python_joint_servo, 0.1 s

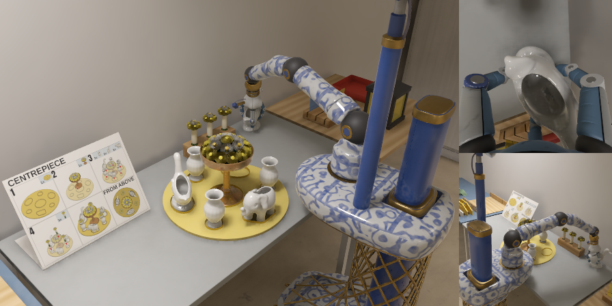R joints 15 69 -8 52 -3 49 38, 682 -249 51, 12 -21 -97, 58 -78 24, 63, tips 0 -44 147, 39 22 147, -26 15 147. Torso joints 580. Base. Camera -530 1361 1130, 54 -65 -53, -76 -65 1
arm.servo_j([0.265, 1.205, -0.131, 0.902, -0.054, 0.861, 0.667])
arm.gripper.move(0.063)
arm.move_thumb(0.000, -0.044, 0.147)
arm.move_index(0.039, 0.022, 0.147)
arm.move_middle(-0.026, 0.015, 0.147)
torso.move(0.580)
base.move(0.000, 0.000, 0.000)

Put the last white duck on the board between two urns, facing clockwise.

arm.servo_j([0.264, 1.204, -0.131, 0.903, -0.055, 0.861, 0.667])
arm.gripper.move(0.044)
arm.move_thumb(0.000, -0.032, 0.145)
arm.move_index(0.023, 0.013, 0.144)
arm.move_middle(-0.012, 0.007, 0.141)
